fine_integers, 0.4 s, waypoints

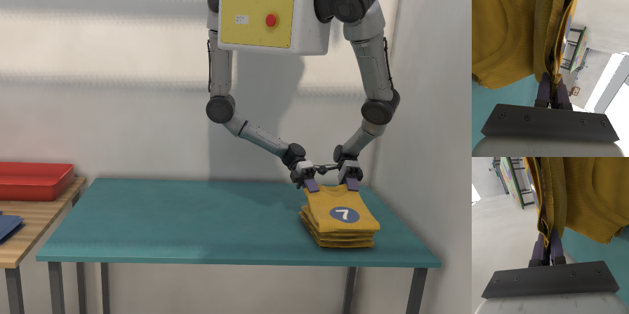R 292 -186 134, -65 -58 -49, 30 40 -86, 7. L 171 -97 134, -37 -79 -49, -30 -40 87, 8. Base. Camera -1071 -816 668, 72 63 -29, 67 -74 5
29218,-18639,13410,-8665,-22144,12306,676,17077,-9728,13416,20136,-5656,-2060,764,0,0,0

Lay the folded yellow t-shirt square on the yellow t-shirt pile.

29222,-18673,13393,-8649,-22157,12318,559,17073,-9733,13430,20110,-5647,-2069,533,15,-19,-3
